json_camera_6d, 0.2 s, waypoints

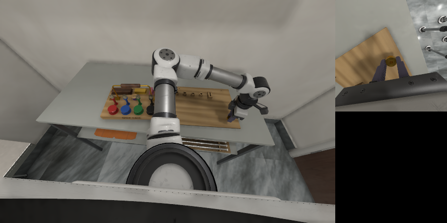R 345 33 614, 0 56 83, -35 78 -52, 28. Base. Head 4 56. Camera 599, 0 -56 -83
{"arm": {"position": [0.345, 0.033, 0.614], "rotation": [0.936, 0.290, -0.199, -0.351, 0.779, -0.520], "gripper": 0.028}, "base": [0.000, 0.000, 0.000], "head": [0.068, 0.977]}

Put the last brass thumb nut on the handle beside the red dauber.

{"arm": {"position": [0.333, 0.001, 0.570], "rotation": [0.939, 0.283, -0.194, -0.343, 0.781, -0.522], "gripper": 0.022}, "base": [0.000, 0.000, 0.000], "head": [0.068, 0.977]}
